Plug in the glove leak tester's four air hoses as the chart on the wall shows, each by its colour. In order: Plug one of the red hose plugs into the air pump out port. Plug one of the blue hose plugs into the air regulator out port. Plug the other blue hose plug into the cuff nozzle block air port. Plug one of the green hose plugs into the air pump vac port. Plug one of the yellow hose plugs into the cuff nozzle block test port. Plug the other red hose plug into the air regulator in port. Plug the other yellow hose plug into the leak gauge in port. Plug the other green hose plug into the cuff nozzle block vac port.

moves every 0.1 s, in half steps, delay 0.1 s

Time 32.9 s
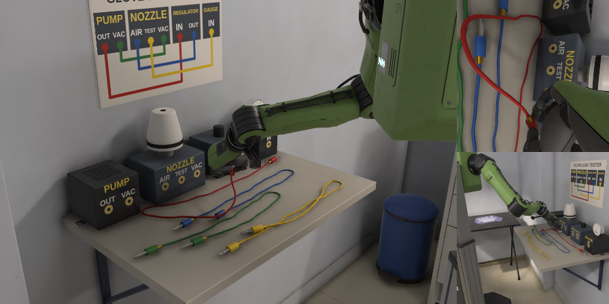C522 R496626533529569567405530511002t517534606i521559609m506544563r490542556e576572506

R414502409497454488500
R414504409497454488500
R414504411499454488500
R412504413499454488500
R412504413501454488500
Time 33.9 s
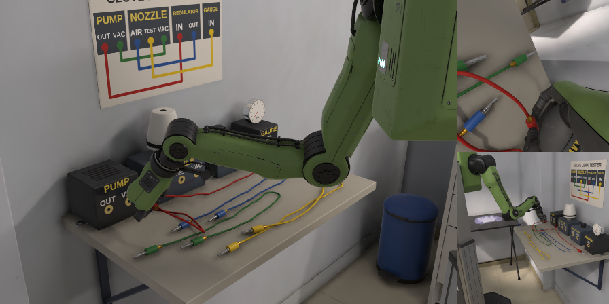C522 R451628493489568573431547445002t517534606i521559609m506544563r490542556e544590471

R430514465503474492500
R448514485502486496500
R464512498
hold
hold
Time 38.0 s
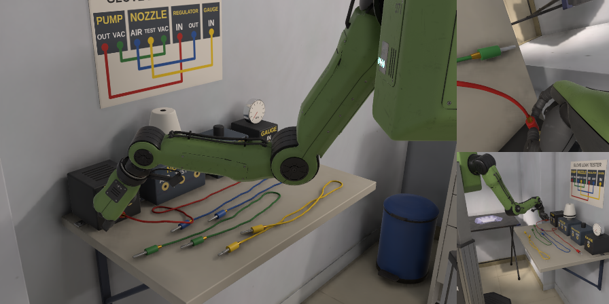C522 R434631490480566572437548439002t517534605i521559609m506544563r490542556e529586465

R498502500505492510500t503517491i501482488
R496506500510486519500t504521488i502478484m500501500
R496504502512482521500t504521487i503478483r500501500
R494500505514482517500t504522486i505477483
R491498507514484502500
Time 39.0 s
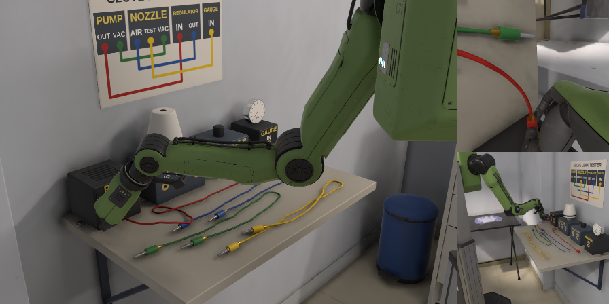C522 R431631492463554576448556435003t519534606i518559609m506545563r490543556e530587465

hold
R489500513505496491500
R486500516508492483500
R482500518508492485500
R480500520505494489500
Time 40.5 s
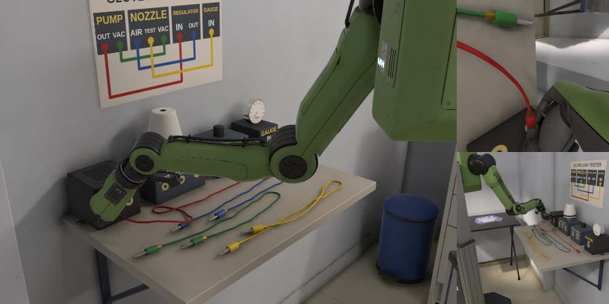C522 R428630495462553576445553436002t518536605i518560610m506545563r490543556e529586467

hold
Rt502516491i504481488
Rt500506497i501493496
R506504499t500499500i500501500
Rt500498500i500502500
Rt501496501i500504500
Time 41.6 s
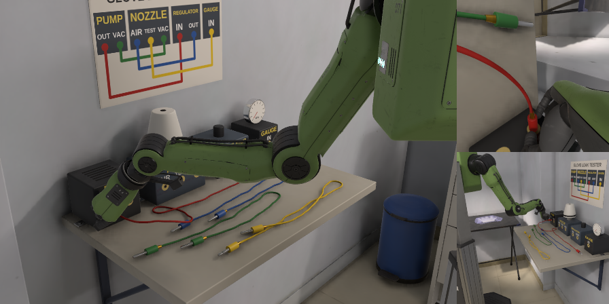C522 R429631495463553576444553436015t518527606i517569608m506545568r490542560e530586467

Rm500499505r500499504
R500498498r500499503
R502492496
R507476489496504500500
R516462482492508503500
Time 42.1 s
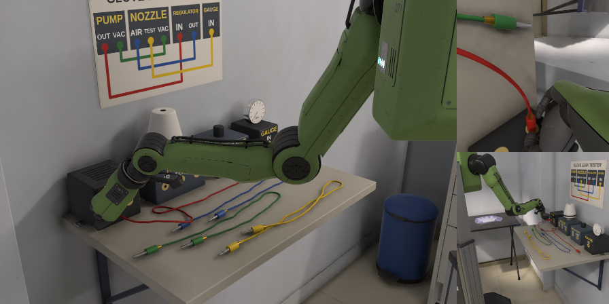C522 R429629494463554576444552436014t518527606i517568608m506544574r490540566e530587466

R529458485485518508500
R542466493477530511500
R555476506471540511500
R564482513469546513500
R568488519467550514500
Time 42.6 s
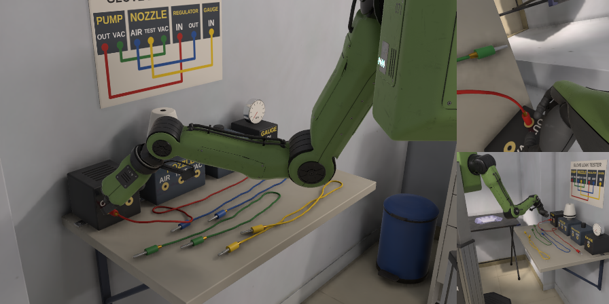C522 R439622492476564573426536443014t518527606i517568608m506544574r490540566e537589468

R571492521467554514500
R571496524469554511500
R571500526469556511500
R571504528471556511500
R571506528471556513500
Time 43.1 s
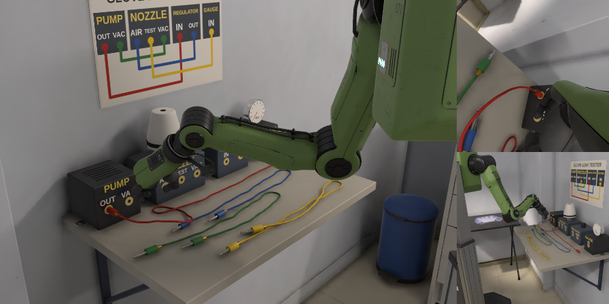C522 R460622497501583556403513482014t518527606i517568608m506544574r490540566e554589480

R569506529473558513500
R569506529475558513500
R569508529477558513500
R571510528477558515500
R569512527480556516500
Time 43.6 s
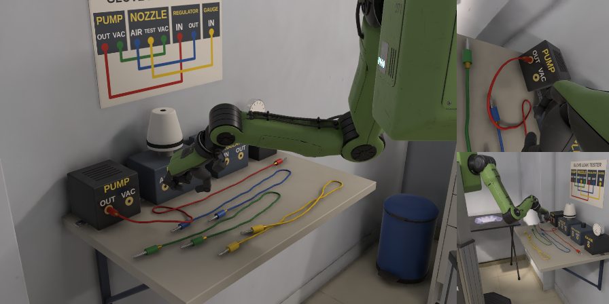C522 R479624504513594532405503530014t518527606i517568608m506544574r490540566e569584492

R565514525482554516500
R559518522483548514500
R550520519487538511500
R538524514491524507500
R527524509
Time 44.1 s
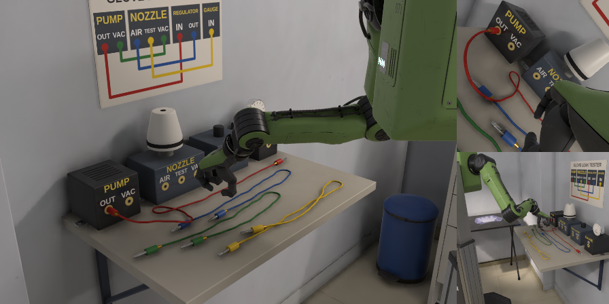C522 R492628508511598516421499561014t518527606i517568608m506544574r490540566e579577499

R513516505498502500500
R504506502
hold
hold
R493516493498502496500
R486534485493504491500
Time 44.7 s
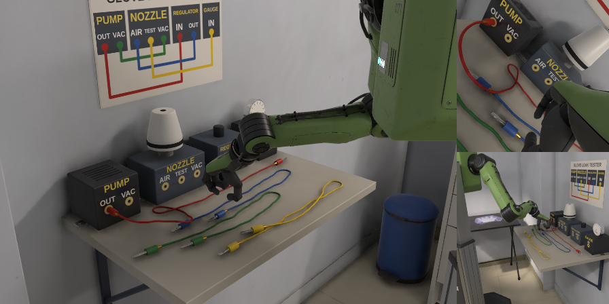C522 R495631509511598514423499563014t518527606i517568608m506544574r490540566e581577499

R484546484493504489500
R487546487493504489500
R493538493495504490500
R498524496497502494500
R500512500
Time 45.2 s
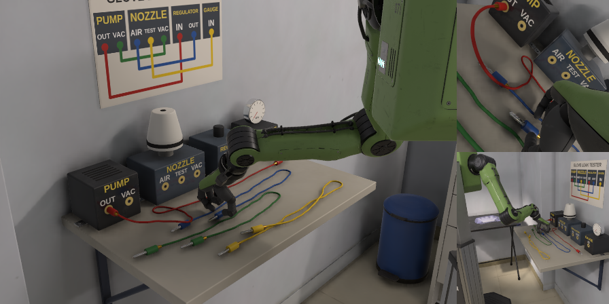C522 R492642506520598508425510566014t518527606i517568607m506544574r490540566e575584490

Ri500500501
R502508498
Ri500500502
Rt500504500i500497501
Rt500505500i500496501
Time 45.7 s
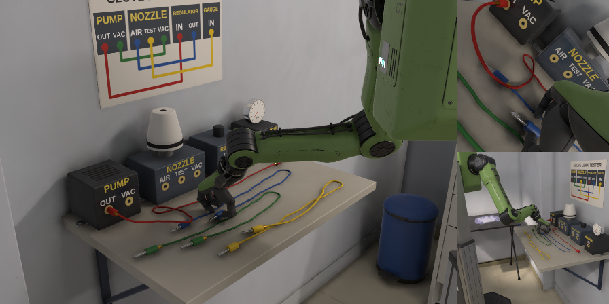C522 R492642506519598508425510566014t518527606i517567607m506544574r490540566e575584490

hold
Ri500501501
hold
Rt500501500
Rt500502500
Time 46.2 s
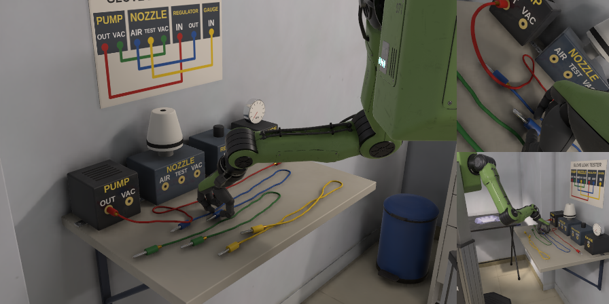C522 R492642506519598508425510566008t518532606i517566607m506544574r490540566e575584490

Rt500502500
Rt500502500
hold
hold
Rt500501500
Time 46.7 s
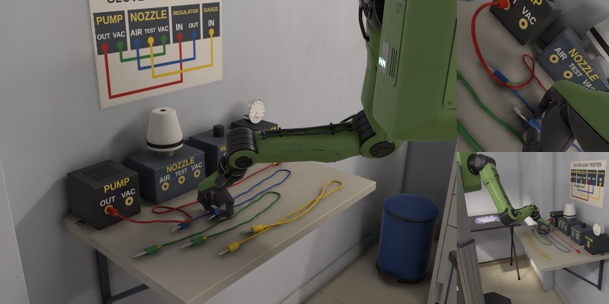C522 R492642506519598508425510566006t518534606i517567607m506544574r490540566e575584490

Rt500501500
Rt500499500
Rt501502498i501496499m500500499
Rt501510494i502488496m500500497r500500497
Rt500500501i500498501m500500501r500500501
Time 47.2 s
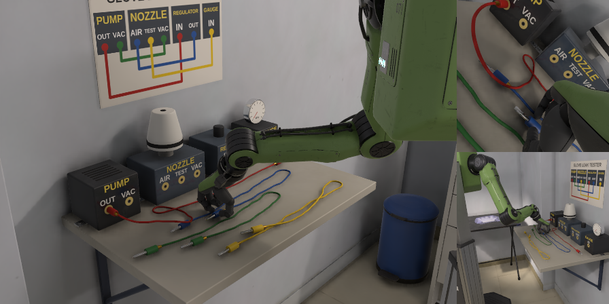C522 R492642506519598508425510566004t518536605i518565606m506544573r490540565e575584490

Rt500497501r500500501
Rt500505497i501493498m500499500r499500500
Rt502515491i503485493m500500497r500500497
Rt503519488i504482490m500500497
Rt502519488m500500497r500500497
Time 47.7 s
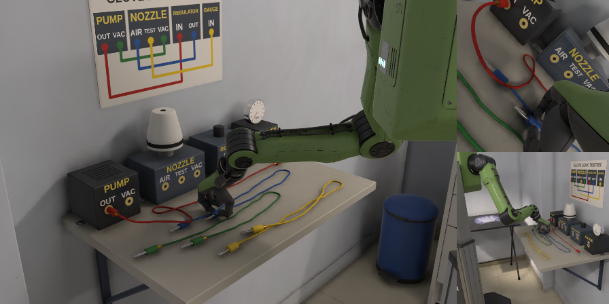C522 R492642506520598508425510566002t518536605i518563606m506543571r490540563e575584490

Ri504481491m500500497r500500497
R504506500500502498500m500500497
Rt502520487m500500497r500501497
R504508500i504481490m500500497
hold
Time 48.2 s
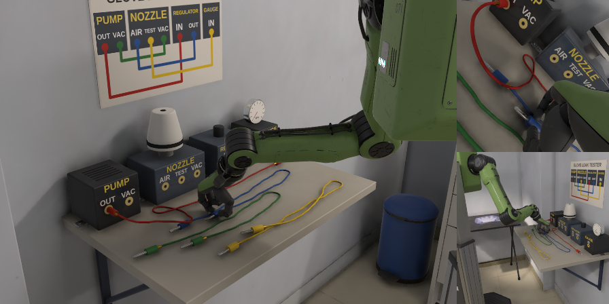C522 R492642506520598507426510566002t518536606i518562606m506543566r490541559e575584490

R504506500t502519487i504482490m500500497r500501498
R506488503502504498500t502517489i503484492m500501498r500501498
R509468507504510498500t502515491i503486494m500501498r500501498
R510452517506522497500t501515491i502487494m500501499r500501499
R515450527506534497500t501513492
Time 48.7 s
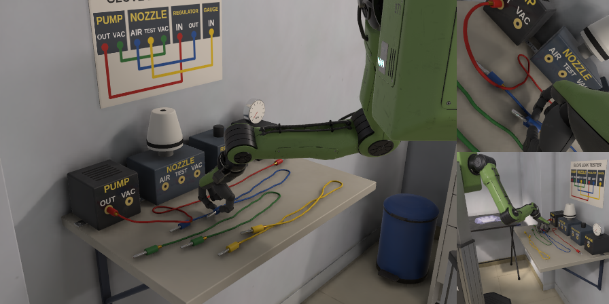C522 R493638507521597508429510570002t518536606i521561607m506544563r490543556e575583491

R520456538508542497500i500488493
R525464548510546495500t501512493i500489494
R530474553511546495500
R532482557511546495500t501511493
R534488557513546495500
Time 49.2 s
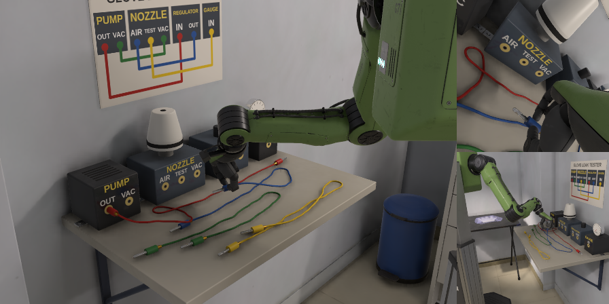C522 R500628519527596506464505593002t518536606i518562608m506545563r490543556e570578499

R532490557513548495500
R533494559513546495500
R533496559513546493500
R535498559513546493500
R535500559515546492500
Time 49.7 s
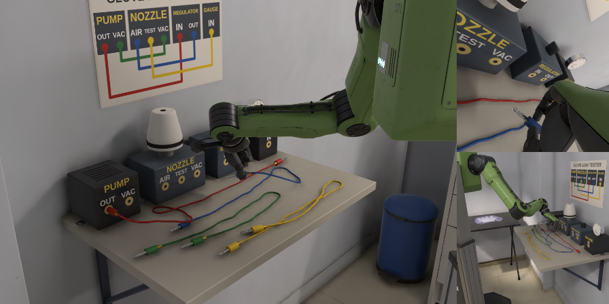C522 R508627532534594504501496600002t518536606i518562608m506545563r490543556e566576502

R533502561513544493500
R531502561513544493500
R529502561511544493500
R525502560509544493500
R520504556508540495500
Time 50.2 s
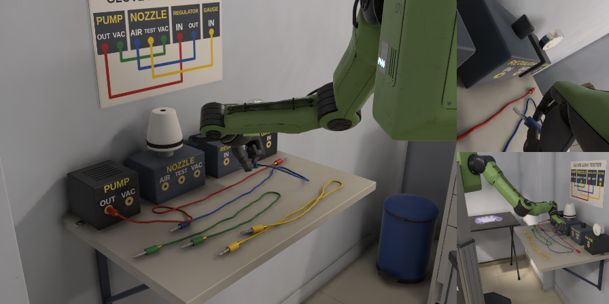C522 R515628547541591499539484591002t518536606i518562608m506545563r490543556e557574505

R516504551506536497500
R511506545502532500500
R506506540500528502500
R504508536501526506500
R500508534501522508500
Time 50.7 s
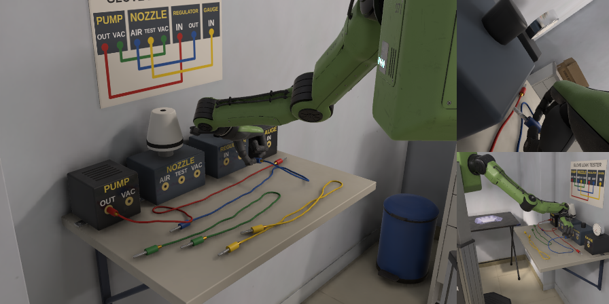C522 R518630559540591488564482574002t518536606i518562608m506545563r490543556e544569506

R493510531499514510500t500511494
R489510525499506512500
R492506515
hold
hold
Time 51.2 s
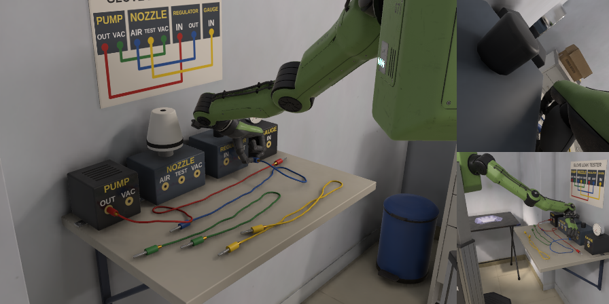C522 R516632565531594484572487568002t517536606i518562608m506545563r490543556e534563507

R500500500
hold
R507494489506500495500
R518486476511500491500
R525482469513500489500
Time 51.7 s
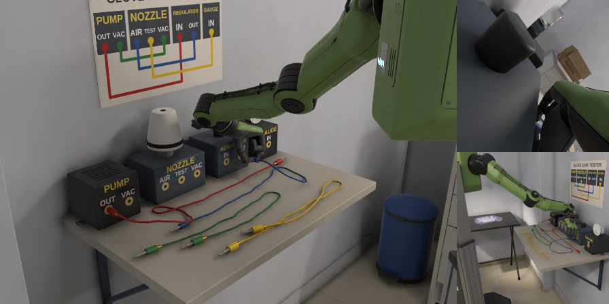C522 R517631564533593487572484568002t517536606i518562608m506545563r490543556e535564507

R525480471513500489500
R516486480
hold
hold
hold
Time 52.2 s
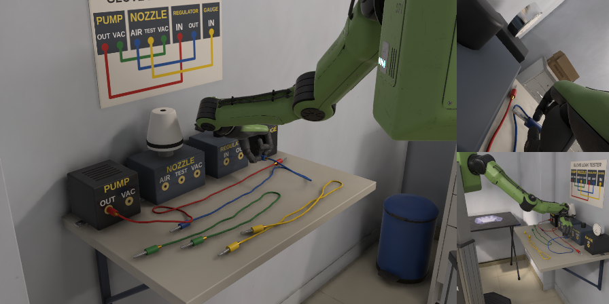C522 R521628559539592494570475567002t517536606i518562608m506545563r490543556e545568507

R495508507505496506500
R487514513509492513500
R482518518512490517500
R480516520514490519500
R482512518512492515500
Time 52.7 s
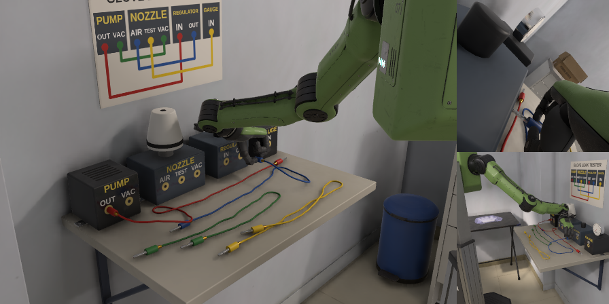C522 R518632563530595503569477569002t517536606i518562608m506545563r490543556e547569507

R485506514507494511500
R491502507505498508500
R496500502
hold
hold
hold
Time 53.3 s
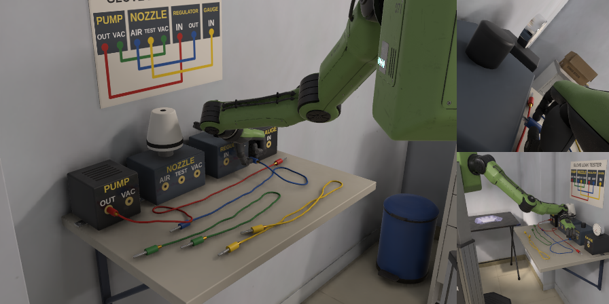C522 R515633565524597507568478569002t517536606i518562608m506545563r490543556e548569507

Rt500511494
R502498500
hold
hold
hold
R498496500509498505500
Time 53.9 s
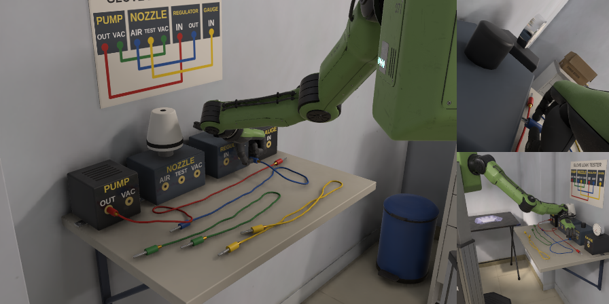C522 R516632565524597507568477569002t516536606i518562608m506545563r490543556e548569507

R496494500515496512500
R496494502513496511500
R494498505
R493500507498500502500
R491500507
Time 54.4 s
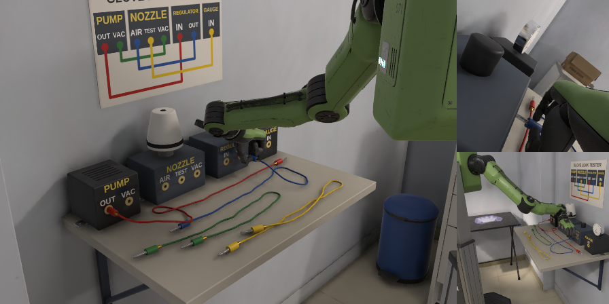C522 R514631566518597515568477569002t516536606i518562608m506545563r490543556e551570508

hold
hold
hold
hold
R496502504509498507500t504516490i504484490
